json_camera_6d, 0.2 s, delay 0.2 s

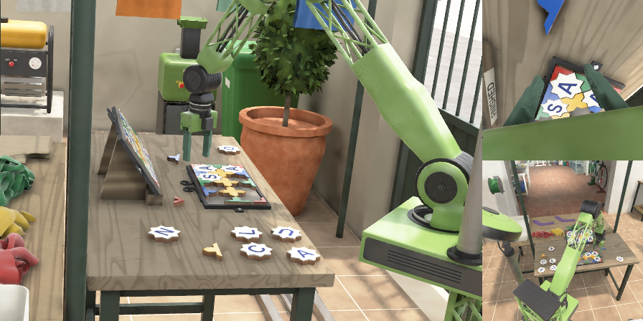R -136 -12 2247, -9 95 29, 65 -16 74, 74. Base. Camera 699, 9 -95 -29
{"arm": {"position": [-0.136, -0.012, 2.247], "rotation": [-0.753, -0.256, 0.606, 0.652, -0.162, 0.741], "gripper": 0.074}, "base": [0.000, 0.000, 0.000]}

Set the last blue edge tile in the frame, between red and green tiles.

{"arm": {"position": [-0.197, -0.026, 2.300], "rotation": [-0.980, -0.141, 0.143, 0.177, -0.274, 0.945], "gripper": 0.032}, "base": [0.000, 0.000, 0.000]}
